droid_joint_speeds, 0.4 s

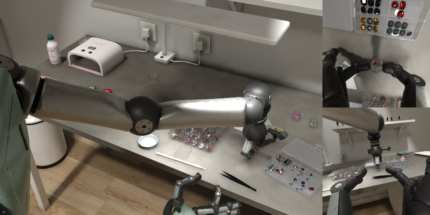R joints 23 23 -83 99 47 -1 119, 528 97 95, 81 56 18, 58 -81 -6, 42, tips 0 -30 145, 23 102 129, 0 29 146, -23 99 132. L joints 61 -5 1 29 52 -79 -14, 753 258 12, 13 9 -99, -82 -55 -16, 21, tips 0 20 129, 23 -86 140, 0 -18 130, -23 -86 141. Torso joints 654. Camera 283 -529 860, 17 78 -60, 97 -24 -4

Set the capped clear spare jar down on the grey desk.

[0.00, 0.00, 0.00, 0.00, 0.00, 0.00, 0.00, 0.67, 0.000, 0.000, 0.000, 0.000, 0.000, 0.000, 0.000, 0.000, 0.000, 0.000, 0.000, 0.000, 0.00, 0.00, 0.01, -0.01, -0.02, 0.02, 0.02, 0.95, 0.000, 0.000, 0.000, 0.000, 0.000, 0.000, 0.000, 0.000, 0.000, 0.000, 0.000, 0.000, 0.000]
